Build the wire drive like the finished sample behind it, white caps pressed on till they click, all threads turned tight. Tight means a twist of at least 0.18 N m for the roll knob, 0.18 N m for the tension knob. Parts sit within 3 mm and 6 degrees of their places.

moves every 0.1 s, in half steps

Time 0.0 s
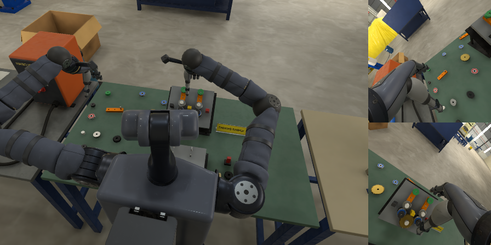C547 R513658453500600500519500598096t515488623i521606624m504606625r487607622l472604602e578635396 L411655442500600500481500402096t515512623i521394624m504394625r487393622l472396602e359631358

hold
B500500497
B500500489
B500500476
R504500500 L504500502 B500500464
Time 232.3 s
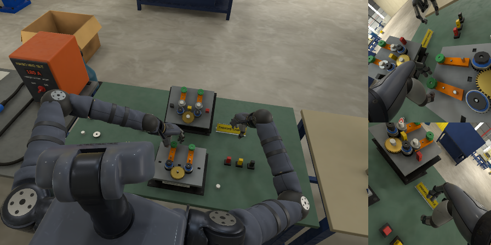C547 R571700423500600500480500598048t515515624i524578626m506578625r490540565l479539559e594674324 L496710410500600500419500441048t507479622i524416625m506416625r490460566l479461559e403630387

R504496494 L504498496t508508502
R504496494
R502500498 L502500500500480500500t505494500i500505500m501505500e498522502
L500502502500442502500t502494500e510540505
R498502502 L498500502500436500500t501495500i500505500m500505500
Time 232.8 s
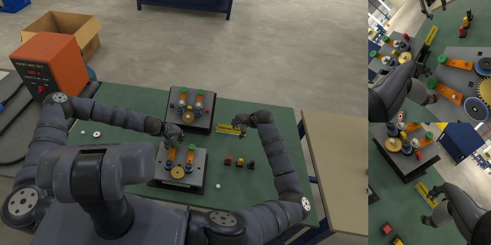C547 R571699422500600500480500598048t515515624i524578626m506578625r490540565l479539559e594674324 L497711410500600500426500432054t514487624i524419625m506418625r490460566l479461559e404634388

L502496500502464498500t501500500i500501500m499500500
L502498498500490500500t501495500i500503500m500502500r500500499
Lt500498500m500503500r499500500
Lt500495500i500503500r500500499
Lt500496500i500505500m500504500r500500501
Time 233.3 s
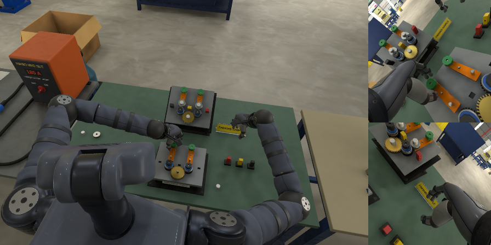C547 R571699422500600500480500598048t515515624i524578626m506578625r490540565l479539559e594674324 L497710410500600500444500417043t515482624i524424625m506424625r490460566l479461559e406636388

Lt500496500i500505500m500504500
Lt500497500i500505500m500504500
Lt500497500i500505500m500504500
Lt500496500i500505500m500504500
Li500505500m500504500
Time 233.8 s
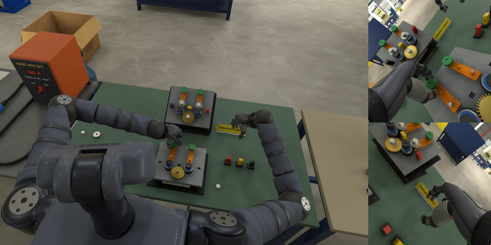C547 R571700422500600500480500598048t515515624i524578626m506578625r490540565l479539559e594674324 L497710410500600500444500417031t516476624i524432625m506430625r490460566l479461559e406636388

Lt499496500i500505500m500504500
Lt499501500i500506500m500504500
Li500501500m500504501
Lm500504500
Lt500497500i499504499m500501500
Lt501484496i499510497m500506497r500500498l500500499
Lt502475493i498514496m500510495r500500497l500500497
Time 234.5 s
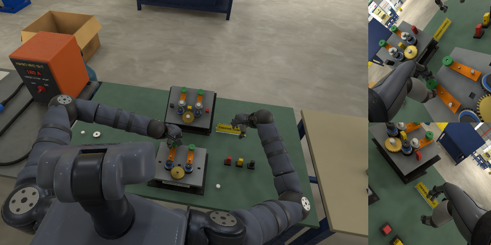C547 R571700422500600500480500598048t515515624i524578626m506578625r490540565l479539559e594674324 L497710410500600500444500417025t515475624i524436626m506435625r490460566l479461559e406636388

Li498514496r500500497
Lt502476493i497515496m499511496r500500497l501500497
Lt502476492i497515495r500500497
Lt502475492r500500497l501499498
L498500500m500511495r500500497l500500498
Lt502474491i498516494m500512495l500500498
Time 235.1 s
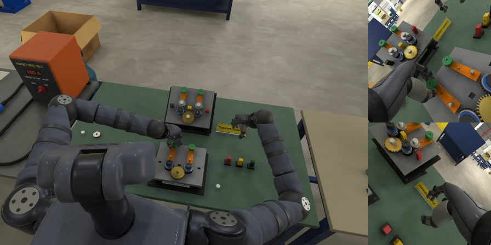C547 R571700422500600500480500598048t515515624i524578626m506578625r490540565l479539559e594674324 L497710410500600500444500417023t515474624i524437626m506436625r490460560l479460554e406636388

Lt503473491r500499497l500500498
Ll500499498
L498500500500518500500t503472490i497517494
L498500498500554500500t503471490m500513495r500499499l500499499e476484496
L498500498500576500500t502468488i496519493m500514494l500499499e482466495
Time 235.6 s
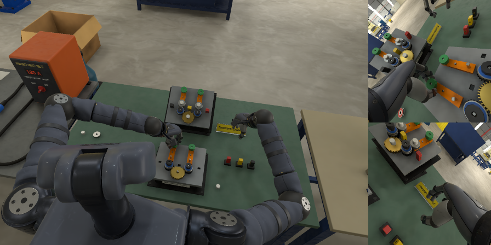C547 R571700422500600500480500598048t515515624i524578626m506578625r490540565l479539559e594674324 L497710410500600500431500428022t516474624i525436626m506436625r490459557l478459552e403635388

L500500498500572500500r499499499
L500500496500562500500r499499499
L498500498500556500500m499512494
L500500498500546498500
L500500496500526498500t497469488m500511495r500499499
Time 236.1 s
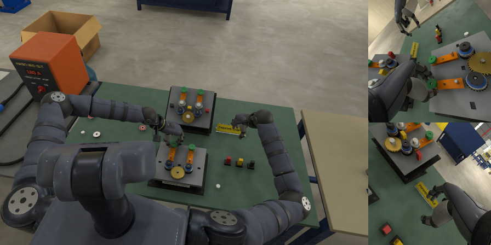C547 R571700422500600500480500598048t515515624i524578626m506578625r490540565l479539559e594673324 L497710410500600500403500477021t520473624i523435626m505439624r490458556l478458551e402632388

L498500496500510500500
Lt495470488i498522492
hold
L500500496500512500500t494470488
L500500496500536500500e494552502
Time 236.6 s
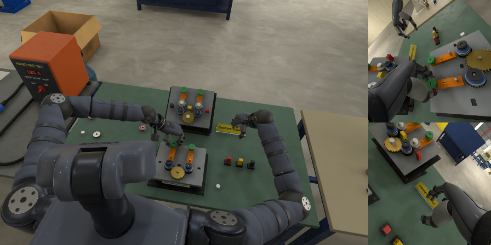C547 R571700422500600500480500598048t515515624i524578626m506578625r490540565l479539559e594673324 L497710410500600501401500484021t520473624i524435626m506438625r490457556l478458551e401634388

L500500496500550500500
L498500496498536500500t494470488i496521492
hold
hold
Lt493470488i498522492m500510496
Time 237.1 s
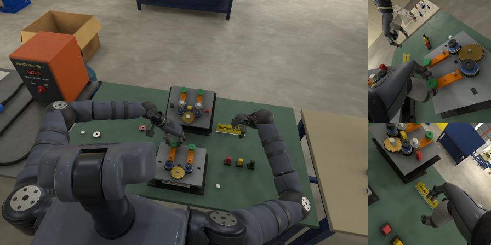C547 R571700422500600500480500598048t515515624i524578626m506578625r490540565l479539559e594673324 L497710410500600500400500504021t519473624i523435626m506438624r490457556l478458551e401643388

L498500496500508500500
L498500496500526500500t492470489
L498500494500540502500
L498500494500530502500
L498500494
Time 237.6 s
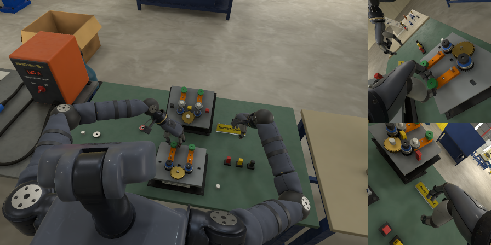C547 R571700422500600500480500598048t515515624i524578626m506578625r490540565l479539559e594673324 L497710411501600500403501523021t517473624i524434626m505439625r490457556l478458551e403647388

Lt493470488m500509496
hold
Lt497479493i498516495m500506497
Lt498494499i500505499m500502499
Lt500501500i500499500m500499500
L498500494t500502500i500498500m500498500
Lt499503500i500497500m500497500
Lt499504500i500496500m500495500r500500501
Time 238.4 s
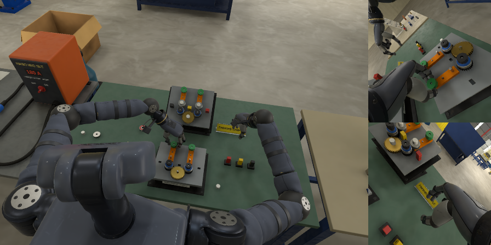C547 R571700422500600500480500598048t515515624i524578626m506578625r490540565l479539559e594673324 L497710410500600500403500524026t517475624i523431627m505436625r490457556l478458551e403647388

Lt499511500i500489499m501485500r500501502l500501501
Lt499509500i500491499m502483500r500502506l501502505
Lt499506500m501489500r500501504l500502504
Li500499500m501498500r500501506l501502504
L500494500t499500500m500502500r500501505l500501504
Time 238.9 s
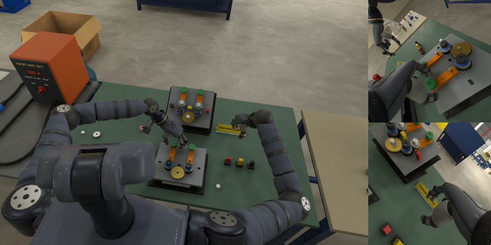C547 R571700422500600500480500598048t515515624i524578626m506578625r490540565l479539559e594673324 L497710410500600500403500524050t516485625i523421626m506419625r490459562l478461555e403647388

L498476500
L490460503500498500500m500501500r500500502l500499503
L463464511500492500500m500501500e464476495
L433480517500486500500l501500501e439476488
L409500523500476500500
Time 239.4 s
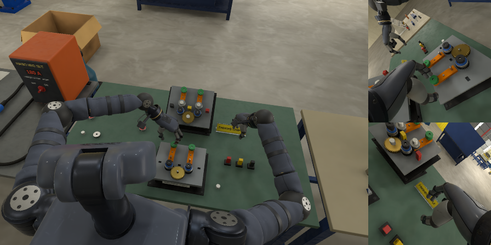C547 R571700422500600500480500598048t515515624i524578626m506578625r490540565l479539559e594674324 L490704412500600500402500519048t515485625i523421626m506421625r490460566l478461560e396642387

L400512527500468500500
L396518528500464500500
L398522525500464500500e421496464
L398522525500464500500e427494461
L398520527500464500500e429494457
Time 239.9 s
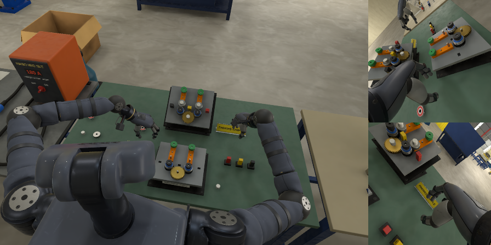C547 R571699422500600500480500598048t515515624i524578626m506578625r490540565l479539559e594673324 L462708419500600500401500487048t515485625i523421626m506422625r490460566l479461560e373641377

L396522528498464500500e437504456
L398520529500464500500e441498456
L398522525500464500500
L398520525500464502500
L398518527500464502500
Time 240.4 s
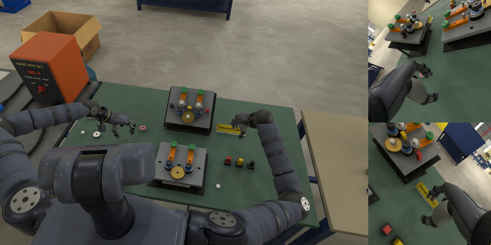C547 R571699422500600500480500598048t515515624i524578626m506578625r490540565l479539559e594674324 L435714426500600500411500455048t515485625i523421626m506422625r490460566l479461560e357642365

L398522527500464500500
L398522527500464500500e467498462
L400520527500466500500
L408518525500468500500
L417518520500472502500
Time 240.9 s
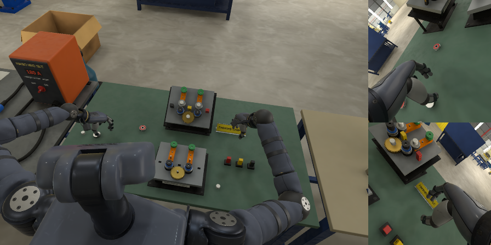C547 R571700422500600500480500598048t515515624i524578626m506578625r490540565l479539559e594674324 L408719433501600500430500429048t515485625i523421626m506422625r490460566l479461560e349643356

L435512517500482502500
L451510514500490500500
L474506508
L492502503
hold
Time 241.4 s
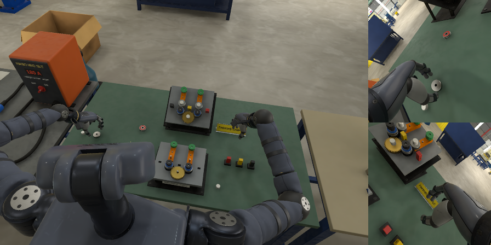C547 R571700422500600500480500598048t515515624i524578626m506578625r490540565l479539559e594674324 L397722436501600500437500422048t515485625i523421626m506422625r490460566l479461560e347644353

hold
L502512500
L502524502
L500530502500500502500
L500526502
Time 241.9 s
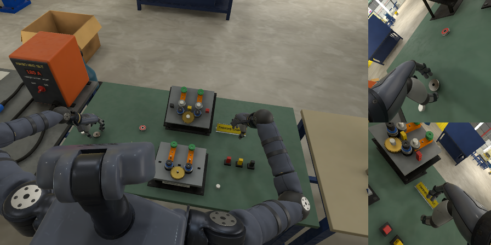C547 R571699422500600500480500598048t515515624i524578626m506578625r490540565l479539559e594674324 L397726437500600500437500422048t515485625i523421626m506422625r490460566l479461560e348646354

L500520502
L500516500
hold
L500502500
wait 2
Lt500495500i500506500m500505500
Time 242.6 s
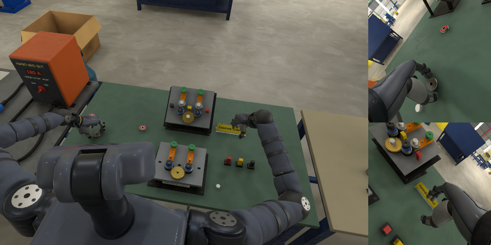C547 R571700422500600500480500598048t515515624i524578626m506578625r490540565l479539559e594674324 L397729437500600500437500422048t515485625i523421626m506422625r490460566l479461560e349647355

hold
Lt500495500i500506500m500505500
Lt500496500i500506500m500505500
Lt500496500i500507500m500505500
Lt500496500i500507500m500505500
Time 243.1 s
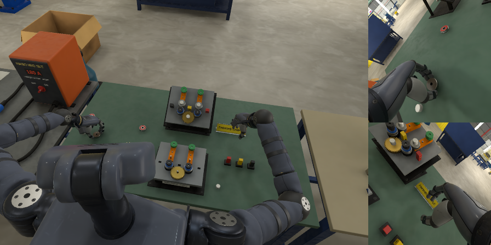C547 R571700422500600500480500598048t515515624i524578626m506578625r490540565l479539559e594674324 L397729437500600500437500422033t515478625i524431626m506431625r490460566l479461560e349647355

Lt500500499i500502499m500505500
Lm500505500
Lt500494499i500505499m500501499
Lt501485498i499508499m500503499r500500498l500500498
Lt501483497i499509498m500504498r500500497
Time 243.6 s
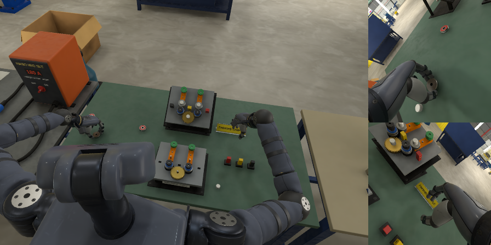C547 R571700422500600500480500598048t515515624i524578626m506578625r490540565l479539559e594674324 L397729437500600500437500422030t515478624i524433626m506433625r490460565l479461559e349647355

Lr500500497l501500497
L508494497m500506498r500500497e500490500
L520478493r500500497l501499497e498482498
L539468485500504500500r500500497e498482498
L560470474500508500500e502484506
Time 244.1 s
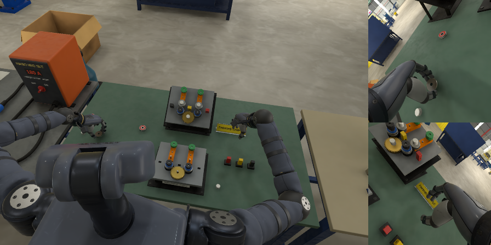C547 R571700422500600500480500598048t515515624i524578626m506578625r490540565l479539559e594673324 L403725434500600500436500424029t515477624i524433626m507433625r490460560l479460555e349644355

L582474468500514500500t502483496i498510497r500499497l500500498e509484513
L596474463500518500500t502481495i498511497m499507497l500500498e513486519
L601474461500520500500t503480495m499508497l500500498
L601476459500520500500r500499498l500499498
L601476459500520498500
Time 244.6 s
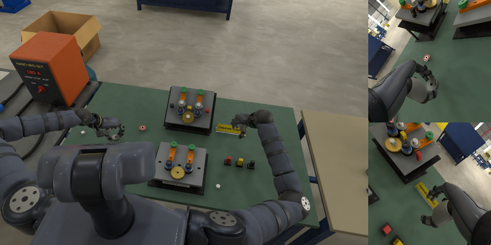C547 R571699422500600500480500598048t515515624i524578626m506578625r490540565l479539559e594674324 L429718424499600500424500435029t515477624i524433626m506433625r490459557l479459552e353641360

L601476459500520498500t502480495i499512497r499499499e533490536
L603476459498520500500e541486541
L603474459500522500500e543488541
L601476459500522500500r500499499l500499500e549494543
L601474459500520500500e557490544
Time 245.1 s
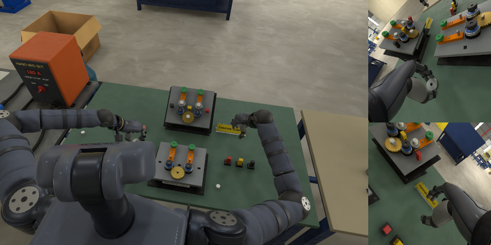C547 R571699422500600500480500598048t515515624i524578626m506578625r490540565l479539559e594673324 L456712413499600500413500451029t515477624i525433626m506433625r490458556l478458551e364639371

L601476459500520498500e561488544
L601476459500520498500
L601474459500520500500
L601476459500520500500
L601474461500520498500e583490534
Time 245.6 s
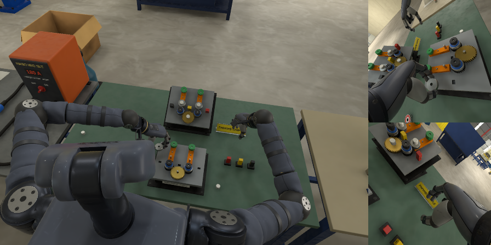C547 R571700422500600500480500598048t515515624i524578626m506578625r490540565l479539559e594673324 L481706403500600500406500467029t515477624i525433626m506433625r490457556l478458551e382636382

L601476459500522498500e586484530
L601476459500522500500
L599476459500520500500
L591484461500516500500
L580494468500514498500
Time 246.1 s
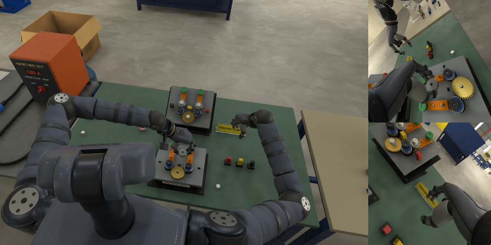C547 R571699422500600500480500598048t515515624i524578626m506578625r490540565l479539559e594674324 L509701392500600500401500486029t515477624i525433626m506433625r490457556l478458551e406634388

L557508478500510498500
L527524490
L506528496e514510501
L498514500500500500500
hold
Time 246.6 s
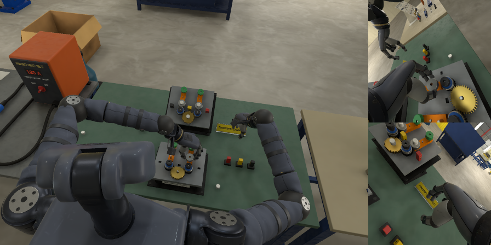C547 R571699422500600500480500598048t515515624i524578626m506578625r490540565l479539559e594673324 L515705390500600500401500489029t515477624i525433626m506433625r490457556l478458551e414637389

hold
hold
L500500498498500498500
L502502498496500498500
L502504500
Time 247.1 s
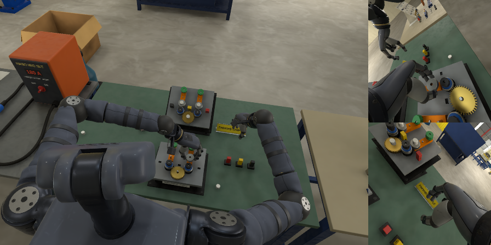C547 R571700422500600500480500598048t515515624i524578626m506578625r490540565l479539559e594673324 L515705389501600499401501489029t515477624i525433626m506433625r490457556l478458551e413638389

L500506500
L500508500
L500510500
L500512500
L500514500
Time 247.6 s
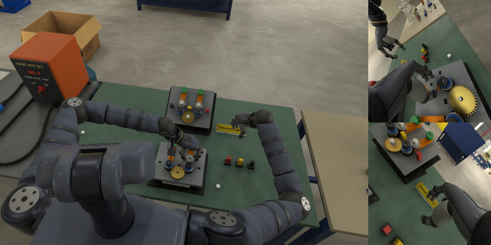C547 R571700422500600500480500598048t515515624i524578626m506578625r490540565l479539559e594673324 L515708390501600498401500489029t515477624i525433626m506433625r490457556l478458551e414639389

L500516500
L500516500
L500512500
L500506500
L500502500
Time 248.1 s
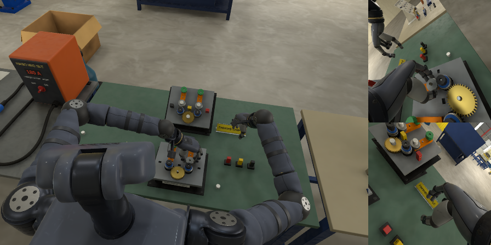C547 R571700422500600500480500598048t515515624i524578626m506578625r490540565l479539559e594673324 L515711390501600498401500489029t515477624i525433626m506433625r490457556l478458551e414642389

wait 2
L500502500t501490498i498506499m500504499
Lt501500500i500501500m500501500
Lt500501500i500499500m500498500
Lt500502500i500497500m500497500
Lt500503500i500496500m500496500
Lt500507500i500490500m500492500r500501502l500501501
Lm500492500r500502506l500500503
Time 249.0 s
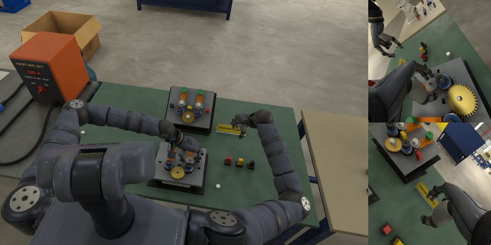C547 R571700422500600500480500598048t515515624i524578626m506578625r490540565l479539559e594673324 L515712390501600498401500489043t515484625i525425626m506426625r490458557l478459552e414642389

Lt500503500i499494499r500501504l500501503
Lr500501503l501502506
Lt500499500m501499500r500501505
L500486500l500500503
L500466498r500499503l500500502
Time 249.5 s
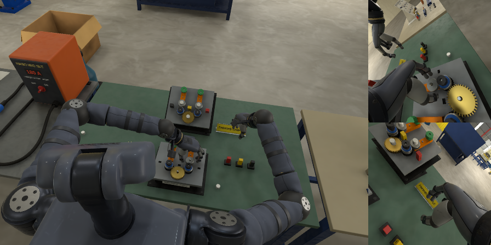C547 R571700422500600500480500598048t515515624i524578626m506578625r490540565l479539559e594673324 L515710390501600498401500489048t515485624i524421625m507422625r490460565l478460558e414641389

L488450499500498500500r500500502
L468444502500494500500r500500501e464458497
L440456504500490500500
L412480504500486500500
L394504508500484500500
